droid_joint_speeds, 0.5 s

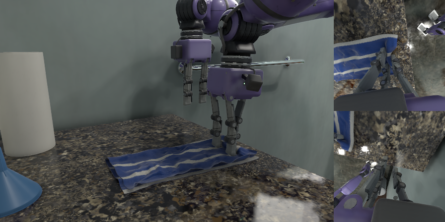R joints 100 -2 -61 52 70 -94 16, 528 273 999, 0 1 -100, 81 -59 0, 22. L joints 44 105 -57 121 81 -56 -2, 380 431 930, 5 6 -100, -64 -76 -8, 10. Torso joints 504. Camera 263 957 1129, 44 -87 -23, -89 -45 -3

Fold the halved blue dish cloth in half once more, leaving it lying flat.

[0.00, 0.01, 0.00, 0.01, 0.00, 0.00, 0.01, 0.82, 0.00, 0.00, 0.00, 0.01, -0.01, 0.00, 0.01, 0.96, 0.000]
